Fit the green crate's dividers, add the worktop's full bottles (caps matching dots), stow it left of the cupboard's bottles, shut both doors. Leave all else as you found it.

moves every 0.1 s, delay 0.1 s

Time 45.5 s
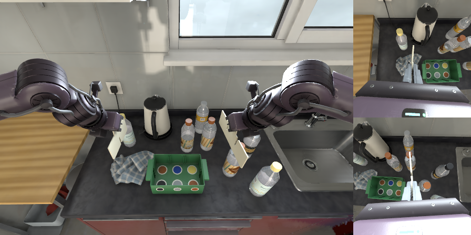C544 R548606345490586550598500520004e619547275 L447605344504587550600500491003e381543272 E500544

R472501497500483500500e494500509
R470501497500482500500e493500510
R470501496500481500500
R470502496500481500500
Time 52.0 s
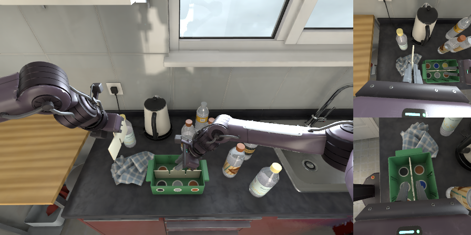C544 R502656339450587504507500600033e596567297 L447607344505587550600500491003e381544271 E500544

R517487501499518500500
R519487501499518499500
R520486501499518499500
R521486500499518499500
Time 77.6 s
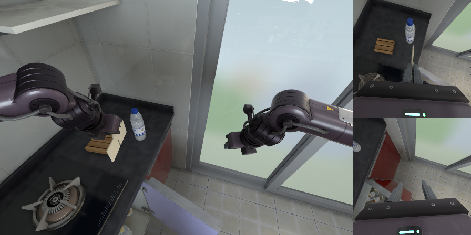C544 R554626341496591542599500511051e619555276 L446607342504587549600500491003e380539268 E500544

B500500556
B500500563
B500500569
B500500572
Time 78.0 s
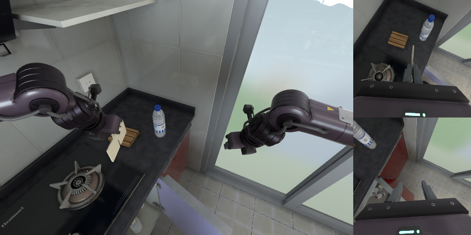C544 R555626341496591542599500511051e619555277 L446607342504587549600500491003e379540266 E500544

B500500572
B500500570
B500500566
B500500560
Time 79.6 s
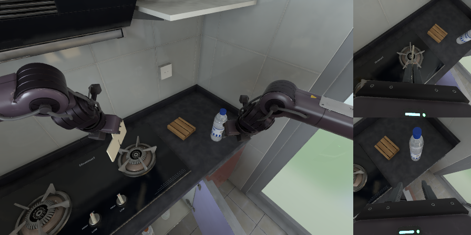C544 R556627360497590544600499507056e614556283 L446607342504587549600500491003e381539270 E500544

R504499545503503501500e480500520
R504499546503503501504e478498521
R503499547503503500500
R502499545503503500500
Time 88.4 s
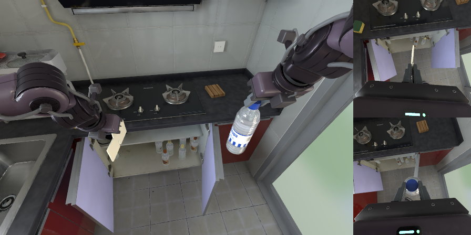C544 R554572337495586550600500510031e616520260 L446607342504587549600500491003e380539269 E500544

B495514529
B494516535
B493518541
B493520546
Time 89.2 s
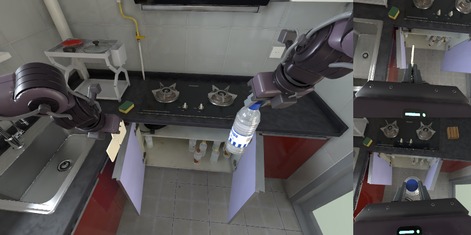C544 R554572337495586550600500510031e617520260 L446607342504587549600500491003e380539269 E500544

B488531569
B487533572
B487534575
B487534578
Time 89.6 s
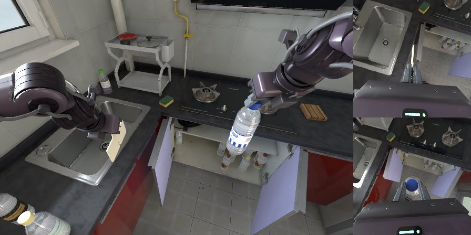C544 R554572337495586550600500510031e617520260 L446607342505587549600500491003e381539269 E500544

B486534580
B485535581
B485536582
B486536582
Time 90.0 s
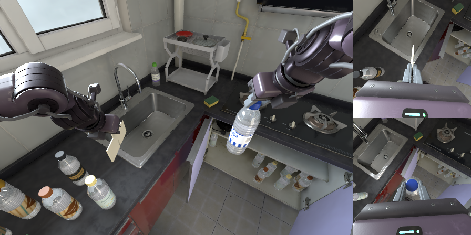C544 R554572337495586550600500510031e617520260 L446607342505587549600500491003e381539269 E500544

B486536582
B486536581
B486535579
B486534577
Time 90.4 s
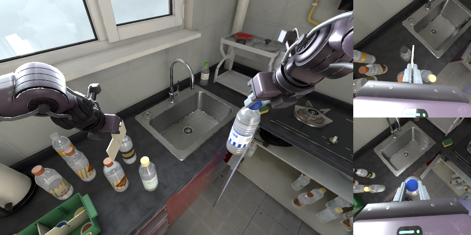C544 R554572337495586550600500510031e621520257 L446607342505587549600500491003e385539273 E500544

R501497497 B487533575
B488532572
B488530569
B489528565
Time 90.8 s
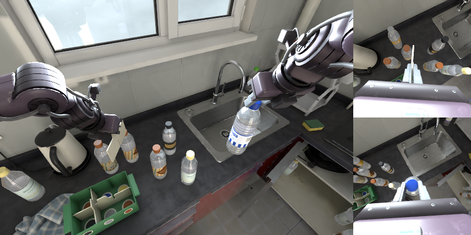C544 R554571337495586550600500510031e621520258 L446607342505587549600500491003e384539273 E500544

B490527561
B491525556
B491523551
B492520545
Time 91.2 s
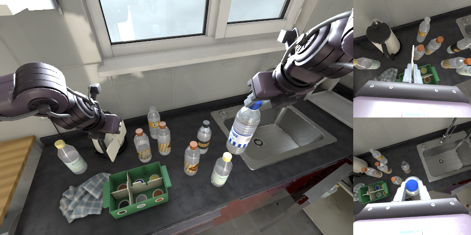C544 R554572337495586550600500510031e618520260 L446607342505587549600500491003e381539269 E500544

B494518540
B495515534
B496512528
B497509521
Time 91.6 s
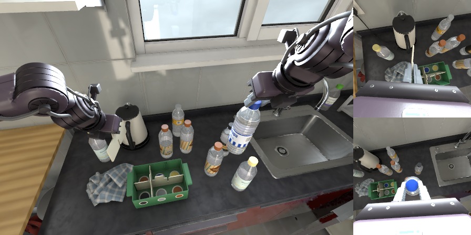C544 R554572338495586550600500510031e618520261 L447607342505587549600500491003e382539270 E500544

B498507515
B499504508
hold
hold
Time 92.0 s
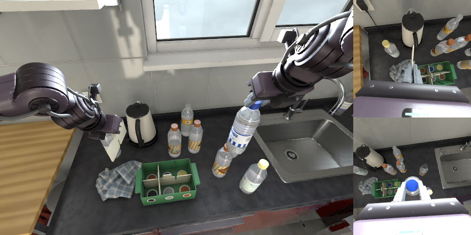C544 R554572338495586550600500510031e618520261 L447607342505587549600500491003e381539270 E500544

hold
hold
hold
L512507496500498500500
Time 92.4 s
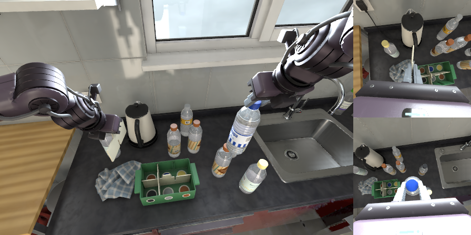C544 R554572337495586550600500510031e617520260 L446607342504587549600500491003e381539270 E500544

L526516493500497500500
L537521492500496500500
L542524492500495500500
L544525491500494500500e544496542
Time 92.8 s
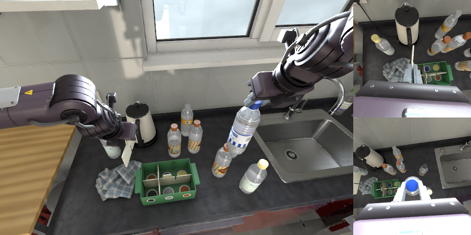C544 R554572338495586550600500510031e617520261 L461616340501587549600500497003e392538284 E500544

L543525490501494500500e551489538
L542524490501495500500e555494534
L543524490500495500500e558499530
L542525490500494500500e561501525
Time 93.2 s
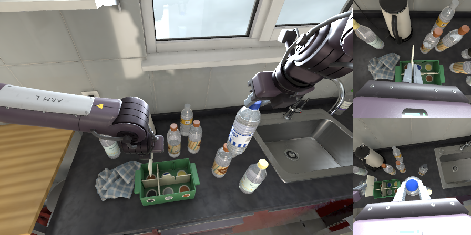C544 R554572337495586550600500510031e617520260 L481628336497587549600501506003e417536300 E500544

L541525491500494500500e559507519
L536523491500495500500e553507512
L527520492500496500500e543505506
L516515495e526506503
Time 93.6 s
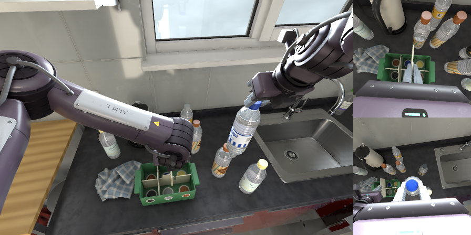C544 R554572337495586550600500510031e616519260 L496638333492587549599501514003e440538306 E500544

L507511497e511507502
L501506498
hold
hold
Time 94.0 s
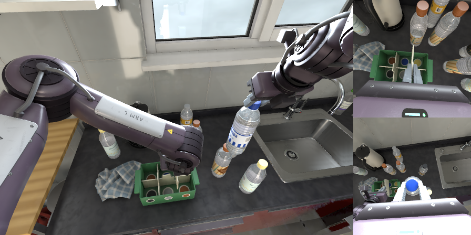C544 R554572337495586550600500510031e617519260 L499642333492587549599501514003e444540306 E500544

hold
hold
hold
hold
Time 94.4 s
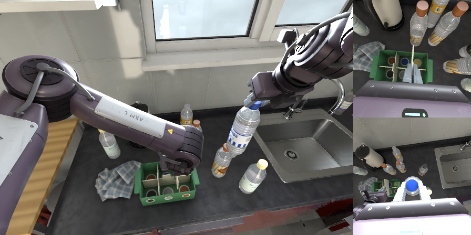C544 R554572337495586550600500510031e617520260 L499642333492587549599501514003e444540306 E500544

L497498499
hold
hold
hold
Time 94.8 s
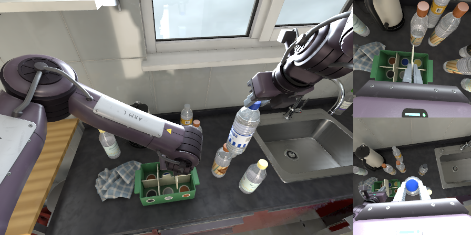C544 R554572337495586550600500510031e617519260 L498642333492587549599501514003e443540306 E500544

L499506498501500499500
L499512498
L499514498
L499513498
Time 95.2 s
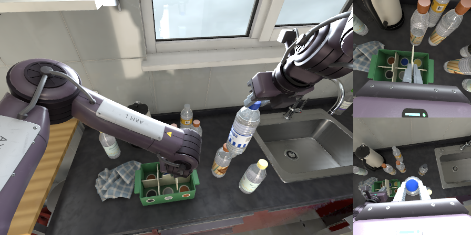C544 R554572337495586550600500510031e617519260 L498646333493587549599500514003e444543307 E500544

L499511498
L499511498
L499511499500500499500
L499511499
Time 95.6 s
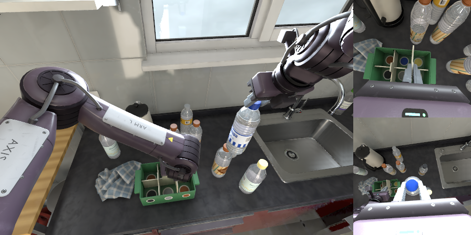C544 R554572337495586550600500510031e617519260 L498652333493587549599500514003e445546307 E500544

L499513498
L499516498
L499518499
L499519499
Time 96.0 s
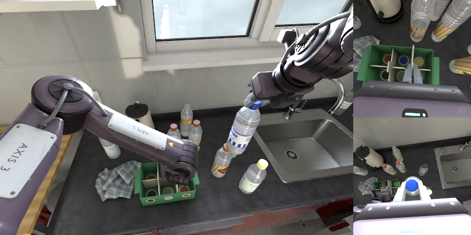C544 R554572337495586550600500510031e617519260 L498659333493587549599500514003e446551308 E500544

L499520499e508511501
L499519499e508510501
L500514498e504510500
L499509498
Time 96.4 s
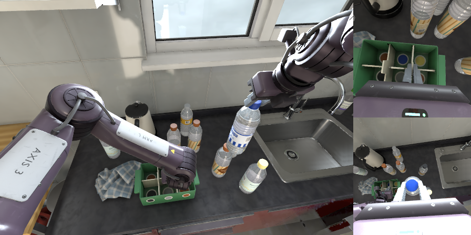C544 R554572337495586550600500510031e617519260 L498668332493587549599500514003e449556308 E500544

L499505498
L499501499
hold
hold
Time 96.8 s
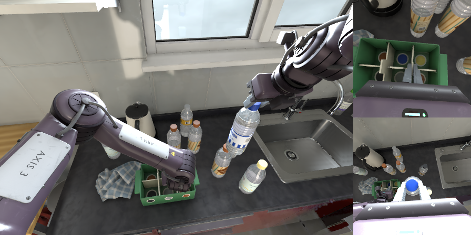C544 R554572337495586550600500510031e617520261 L499669333493587549599500514003e449558308 E500544

L499499499
hold
hold
hold
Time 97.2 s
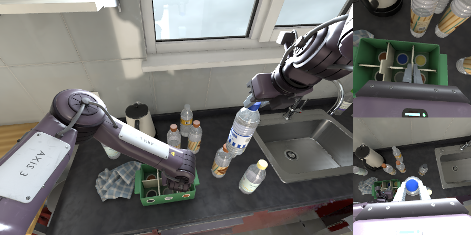C544 R554573337495586550600500510031e617520261 L499669332493587549599500514003e449557308 E500544

L499499499500500500511
hold
hold
hold
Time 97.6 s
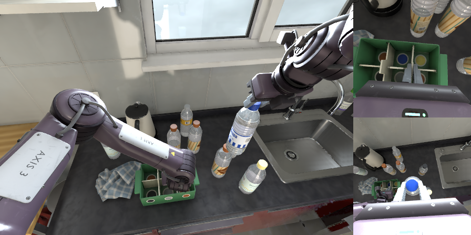C544 R554572337495586550600500510031e617520260 L498669333493587549599500514014e449557308 E500544

hold
hold
L499494499
L499480499
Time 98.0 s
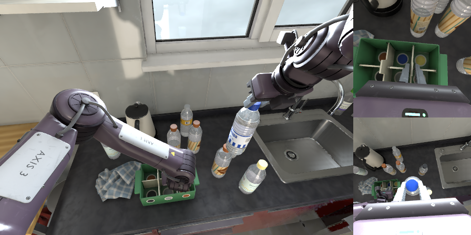C544 R554572337495586550600500510031e617520260 L498668332493587549599500514014e448557308 E500544

R493499498500499500500 L492468499500500500504
R478502499500496500500e489487506 L477467500
R464504500500493500500e482482512 L464470502499501500509
R454507500501491500500e479486519 L455475503
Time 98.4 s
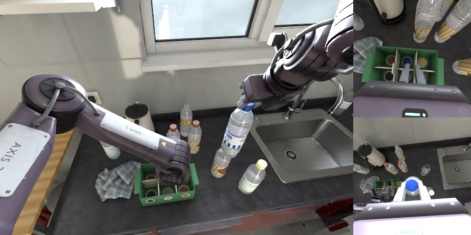C544 R545574338492587549599500516031e612515263 L489655333494587548599500513014e436546307 E500544

R450511500501490500500e477489523 L451478503498501500515
R452516500500490500500e476493526 L452479503498502500500e442487482
R456520500500491501500e475496527 L454479503498502500505e439494476
R458523500500491501500e474499527 L453479502e439500469
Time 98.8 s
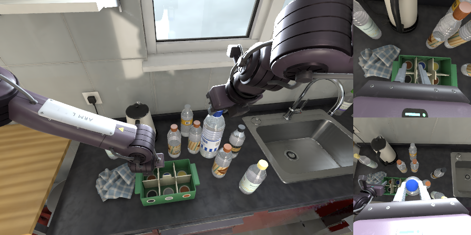C544 R525583338485587548595500530031e602511274 L469645335495589546599500511034e412539299 E500544

R459525500500491500500e472502528 L453479503499501500505e443501464
R459526500500491500500e471505528 L453480503499502500500e447506459
R459526500501491501500e470507527 L452479503498501500506e453508456
R460526500501492501500e469509526 L452479503498501500500e461505455
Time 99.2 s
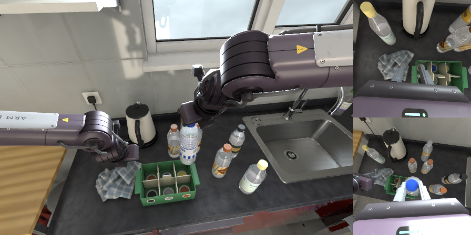C544 R507595339479587545590500543031e589512286 L448636337497590544600500509045e388541280 E500544

R463525500500492501500e469510523 L456480503499501500503e470505458
R468521500500493500500 L462482502499501500500e478511466
R476516500500494500500 L470485502
R485510499501496501500 L480490501499501500500
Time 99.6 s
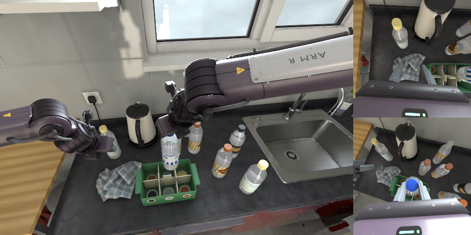C544 R492606340474587542585500553031e577516295 L431628338498590543600499507048e377545263 E500544

R492504499501498501500 L490493500
R498500499 L497496499500500501500
L500498499500499501503
hold
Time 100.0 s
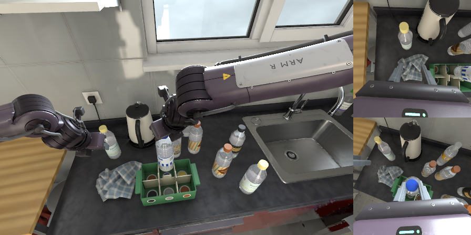C544 R489607340473587542584500554031e575517296 L428627339498591542600500506048e376545261 E500544

hold
hold
L501499498501500500503
L501499498
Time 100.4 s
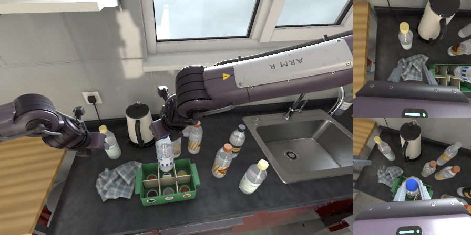C544 R489607340473587542584500554031e575517296 L428627338498590543600499507051e376545260 E500544

hold
hold
hold
hold
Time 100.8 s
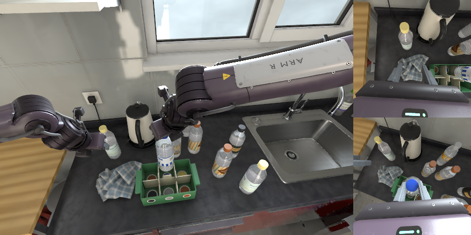C544 R489607340473587542584500554031e575517296 L427627338498590543600499507051e376545260 E500544

R503498499 L503499499
L504499499
R503498498
hold
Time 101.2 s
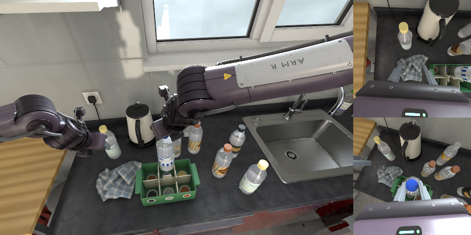C544 R490608340473587542584500554031e576517296 L428627339498590543600499507051e376545261 E500544

R501497498
hold
R500500498
R499508498500499500500
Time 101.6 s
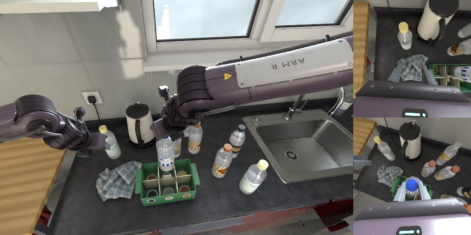C544 R490608340473587542584500554031e575518296 L428627339498590543600499507051e376545261 E500544

R498514498501499501500
R499515498501499501500
R500514498
R501514497
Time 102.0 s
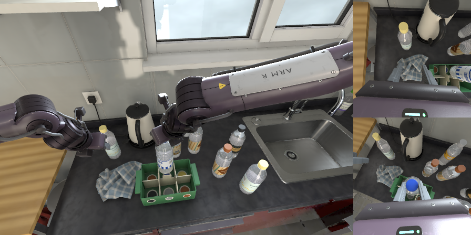C544 R489615340472586542583500555031e574522298 L428627339498590543600499507051e376545261 E500544

R501514497
R502516498
R502517499
R501521498e492511506
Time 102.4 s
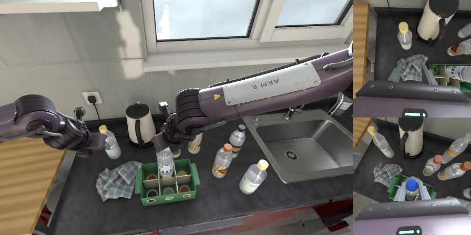C544 R489623340472586542583500555031e573526301 L428627339498590543600499507051e376545261 E500544

R501523498
R501522498
R501519498
R501514498
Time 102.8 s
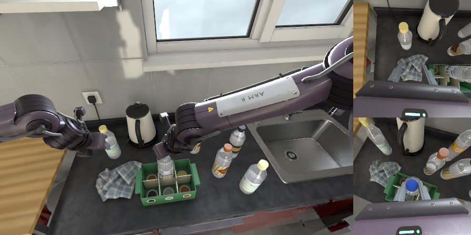C544 R489633339472586542583500555031e571530303 L428627339498590543600499507051e376545261 E500544

R502508499
R501502498
hold
L501499499
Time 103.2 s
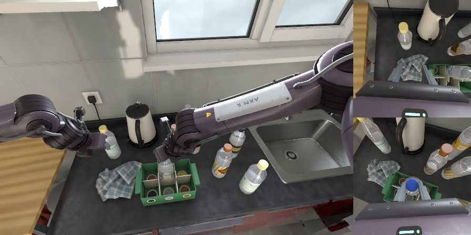C544 R488637340472586542583500555031e570533304 L428627339498590543600499507051e376545261 E500544

R501499499
R501501499500500500521
hold
hold
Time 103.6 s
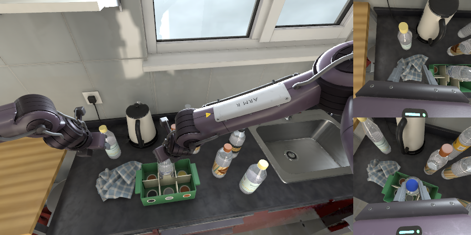C544 R488637340472586542583500555035e569533305 L428627339498590543600499507051e376545261 E500544

hold
hold
hold
R501493499 L507498501500501500500
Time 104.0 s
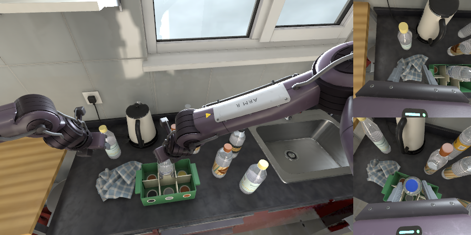C544 R488637340472586542583500555052e569533304 L428627339498590543600499507051e376545261 E500544

R501479499 L520498507500504500500
R509471499499502500500 L534499513501506500503
R528477500499505500500e521484489 L544499517501507500500
R543486500499508500500e529488487 L550498519502509500504
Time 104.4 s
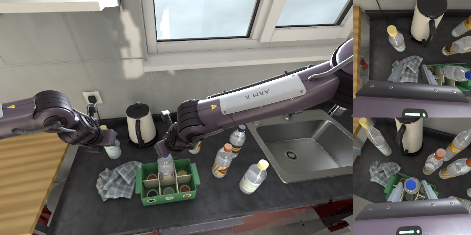C544 R494628340474587543585500552052e576527301 L442627345501590543600499499051e384542273 E500544

R551494500498510500500e533493486 L552498519502509500500
R552498499498511499500e534499486 L551498520502509500503
R552499499498511499500e534501484 L549499519502509499500
R552500499498511499500e537506482 L549499519502509499500
